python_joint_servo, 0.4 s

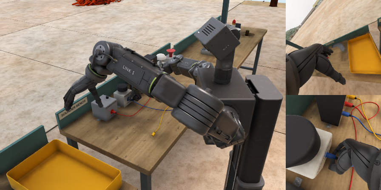R joints 57 71 -86 62 72 -49 141, 494 -621 40, 60 14 -79, -49 -72 -50, 6, tips 12 27 90, 15 52 93, 5 38 53, -9 36 47, -19 35 43. L joints -29 138 56 93 108 -73 43, 529 209 535, 0 0 -100, -100 0 0, 81, tips 13 10 103, 18 -89 104, 3 -90 105, -11 -90 102, -24 -88 86. Torso joints 795. Base. Camera 292 892 973, 6 -86 -50, -100 -6 -3
right.servo_j([0.991, 1.233, -1.497, 1.075, 1.250, -0.849, 2.454])
right.gripper.move(0.006)
right.move_thumb(0.012, 0.027, 0.090)
right.move_index(0.015, 0.052, 0.093)
right.move_middle(0.005, 0.038, 0.053)
right.move_ring(-0.009, 0.036, 0.047)
right.move_little(-0.019, 0.035, 0.043)
left.servo_j([-0.502, 2.415, 0.976, 1.623, 1.880, -1.265, 0.755])
left.gripper.move(0.081)
left.move_thumb(0.013, 0.010, 0.103)
left.move_index(0.018, -0.089, 0.104)
left.move_middle(0.003, -0.090, 0.105)
left.move_ring(-0.011, -0.090, 0.102)
left.move_little(-0.024, -0.088, 0.086)
torso.move(0.795)
base.move(0.000, 0.000, 0.000)

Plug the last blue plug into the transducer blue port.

right.servo_j([0.997, 1.351, -1.500, 1.273, 1.191, -0.869, 2.459])
right.gripper.move(0.015)
right.move_thumb(0.013, 0.020, 0.090)
right.move_index(0.014, 0.060, 0.092)
right.move_middle(0.005, 0.037, 0.058)
right.move_ring(-0.009, 0.035, 0.051)
right.move_little(-0.018, 0.034, 0.047)
left.servo_j([-0.501, 2.415, 0.976, 1.624, 1.881, -1.266, 0.756])
